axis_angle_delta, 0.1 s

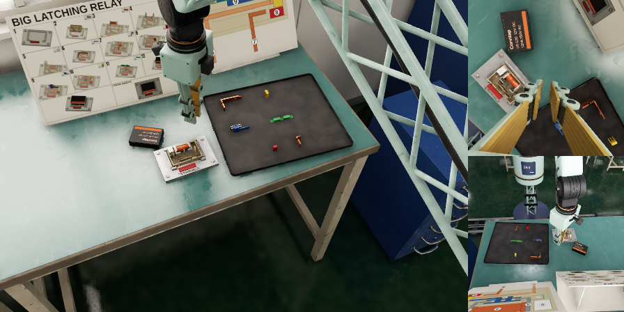R 910 172 80, -1 0 -100, 70 -71 -1, 17. Camera 134 393 975, 54 -24 -81, -38 -92 2

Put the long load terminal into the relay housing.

position: 3.1 -5.1 -0.1; rotation: -0.02 -0.01 -1.00 22.6
